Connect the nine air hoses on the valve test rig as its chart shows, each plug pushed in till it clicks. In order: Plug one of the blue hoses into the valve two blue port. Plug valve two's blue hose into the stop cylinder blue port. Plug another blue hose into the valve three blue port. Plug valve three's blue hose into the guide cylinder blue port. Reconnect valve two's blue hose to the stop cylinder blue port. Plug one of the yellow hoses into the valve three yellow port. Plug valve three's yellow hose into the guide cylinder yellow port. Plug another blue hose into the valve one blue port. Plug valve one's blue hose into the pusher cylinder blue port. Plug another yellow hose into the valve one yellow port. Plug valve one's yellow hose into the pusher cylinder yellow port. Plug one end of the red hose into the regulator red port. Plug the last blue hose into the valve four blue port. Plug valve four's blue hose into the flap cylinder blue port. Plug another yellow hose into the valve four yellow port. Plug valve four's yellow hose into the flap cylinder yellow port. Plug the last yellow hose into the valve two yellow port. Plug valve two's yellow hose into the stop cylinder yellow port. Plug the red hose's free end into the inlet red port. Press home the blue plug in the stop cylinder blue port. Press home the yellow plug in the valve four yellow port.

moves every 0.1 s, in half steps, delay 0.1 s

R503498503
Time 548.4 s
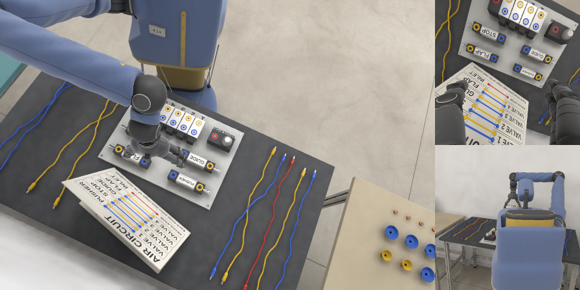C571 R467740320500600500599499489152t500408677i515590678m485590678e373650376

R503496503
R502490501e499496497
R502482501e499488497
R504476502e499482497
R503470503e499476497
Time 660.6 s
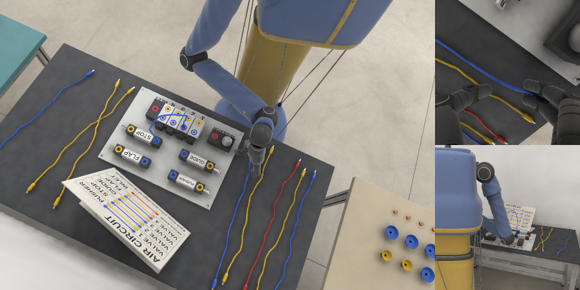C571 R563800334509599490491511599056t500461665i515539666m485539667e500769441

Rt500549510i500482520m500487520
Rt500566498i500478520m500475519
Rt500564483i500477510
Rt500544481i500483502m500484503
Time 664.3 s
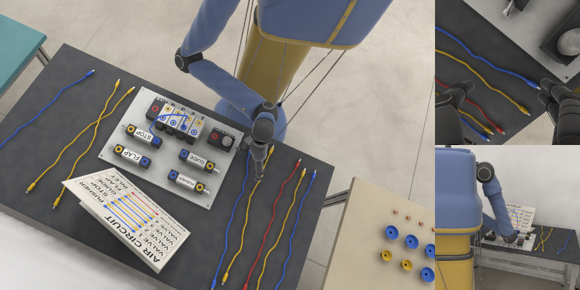C571 R563792336507599489483512598127t500423677i515573678m485571678e494766438

R503494514498478504500t500507500i500488500m500487501
R502494516500476504500t500508500i500488500m500487501
R502496516500474504500t500508500i500488500m500488500
R502498516500472504500t500509500i500488500m500489500e491496505
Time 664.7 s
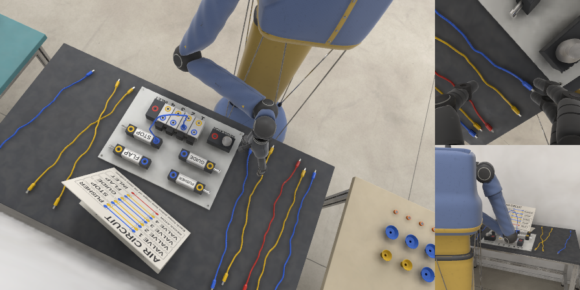C571 R563791338507599490467512594103t500431677i515559678m485556679e493766439

R501498518500472504500t500509500i500488498m500488494e490496504
R501496518501470507500t500510500i500488492m500488489e491498505
R503498519501470507500t500510499i500488486m500487483e498500510
R504498517502470505500t500510500i500488485m500489488e506502518
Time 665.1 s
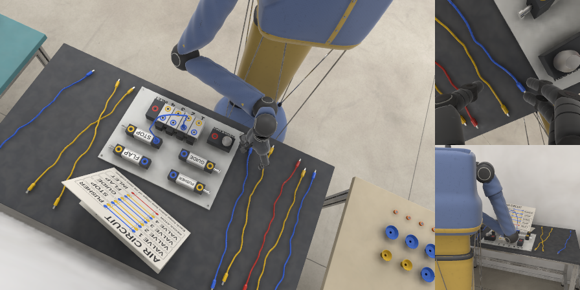C571 R563791341504600492447509584076t500443677i515542673m485540670e491765440

R504500517502470505500t500511495i500490490m500497493e515508526
R504502517502472505500t500512489i500497495m500497498e520510530
R502502516500472504500t500512485i500498498e519510532
R502502516500474504500t500512487e519508532
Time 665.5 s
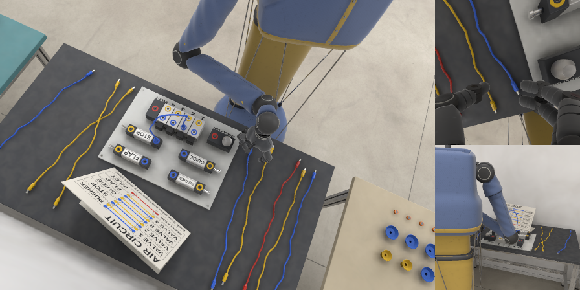C571 R563792345502600494430506571052t500458669i515532660m485532660e494767445

R500504515502476505500t500509498i500495499m500496499e519508527
R503506514503478503500t500497504i500499501m500499500e517506522
R503506512503480503500t500499499i500500501e512506518
R502506510501482503500t500500495m500501500
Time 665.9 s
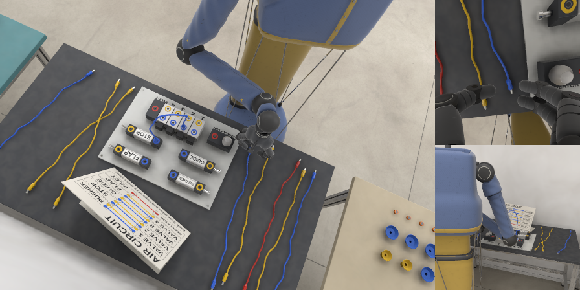C571 R563793347501600496418503558043t500464664i515530660m485530660e497768449

R501508509501484503500t500504495i500501500
R501510507502488501500t500502498i500497499m500498499
R502510505504494502500t500509496i500492497m500493497
R503510503t500501500i500501500m500501500
